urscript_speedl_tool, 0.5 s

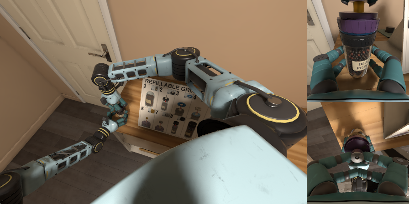R -196 541 317, -2 100 -5, 87 -1 -49, 16, tips 19 -17 108, 19 15 109, -19 5 102, -19 -5 102. L -188 624 334, 44 17 88, 89 0 -45, 49, tips 18 32 131, 19 -33 131, -19 -34 131, -19 33 131. Base. Head -35 57. Camera 1555, 0 84 54, 100 0 0

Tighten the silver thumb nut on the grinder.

speedl(in_tool([0.004, -0.019, 0.000, 0.05, 0.01, 0.98]), a=5) # right
rq_move(252) # right
set_thumb([0.000, 0.000, 0.000]) # right
set_index([0.000, 0.000, 0.000]) # right
set_middle([0.000, 0.000, 0.000]) # right
set_ring([0.000, 0.000, 0.000]) # right
speedl(in_tool([0.000, 0.000, 0.000, 0.00, 0.00, 0.00]), a=5) # left
rq_move(176) # left
set_thumb([0.000, 0.000, 0.000]) # left
set_index([0.000, 0.000, 0.000]) # left
set_middle([0.000, 0.000, 0.000]) # left
set_ring([0.000, 0.000, 0.000]) # left
set_base([0.000, 0.000, 0.000])
set_head([0.00, 0.00])
